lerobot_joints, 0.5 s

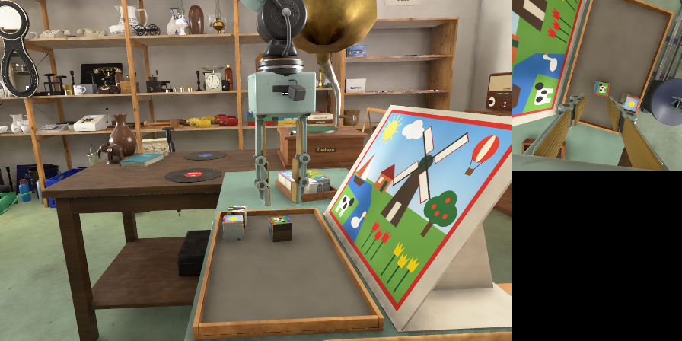R joints -4 46 99 -2 35 86, 828 42 97, -1 -2 -100, -99 -16 1, 54. Torso joints 152. Camera 760 -625 307, 2 97 -24, 100 -3 -3
{"j1.pos": -3.6, "j2.pos": 46.2, "j3.pos": 99.4, "j4.pos": -2.3, "j5.pos": 34.9, "j6.pos": 86.1, "grip.pos": 31, "t1.pos": 152.0}

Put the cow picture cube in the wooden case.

{"j1.pos": -0.9, "j2.pos": 46.2, "j3.pos": 101.0, "j4.pos": 0.2, "j5.pos": 32.9, "j6.pos": 82.0, "grip.pos": 31, "t1.pos": 152.0}
